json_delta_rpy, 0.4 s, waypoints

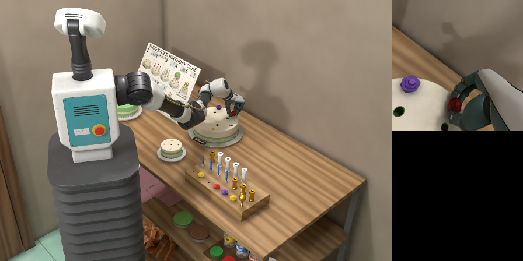R 455 -676 98, 1 -4 -100, 50 -87 4, 21, tips 14 29 124, 24 64 125, 6 65 125, -10 43 56, -22 42 51. Base. Camera -1570 -71 1443, 81 -17 -57, -20 -98 0

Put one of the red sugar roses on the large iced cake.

{"arm": {"position": {"x": -0.4, "y": 0.1, "z": 0.8}, "thumb": {"thumb_x": -0.3, "thumb_y": -1.0, "thumb_z": 0.0}, "index": {"index_x": 0.1, "index_y": 0.6, "index_z": 0.0}, "middle": {"middle_x": 0.0, "middle_y": 0.6, "middle_z": 0.0}, "ring": {"ring_x": -0.2, "ring_y": -0.7, "ring_z": 0.4}, "little": {"little_x": 0.3, "little_y": 0.0, "little_z": 0.1}}, "base": {"forward": -0.1, "left": 0.0, "turn_left": 0.0}}
